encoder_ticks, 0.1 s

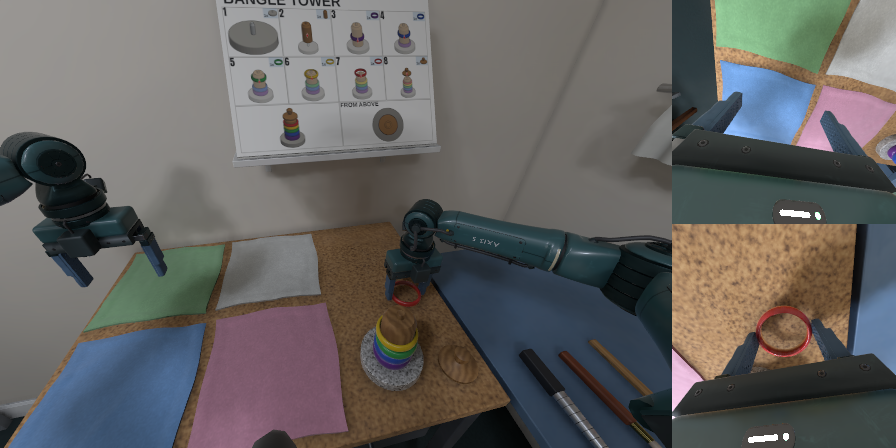R joints 69 51 -79 96 -103 85 -136, 475 -264 830, 0 1 -100, 0 -100 -1, 74. L joints 94 51 -86 90 92 -97 39, 502 284 981, 0 0 -100, 0 -100 0, 110. Torso joints 362. Base. Head -12 35. Camera 116 -18 1307, 80 -17 -57, -21 -98 0
2834,2633,1146,3141,875,3019,497,74,3114,2631,1070,3077,3100,945,2497,110,362,0,0,2048,1912,2445

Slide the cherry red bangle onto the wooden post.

2879,2642,1168,3165,907,3080,508,71,3114,2631,1070,3077,3100,945,2497,110,362,0,0,2048,1913,2446
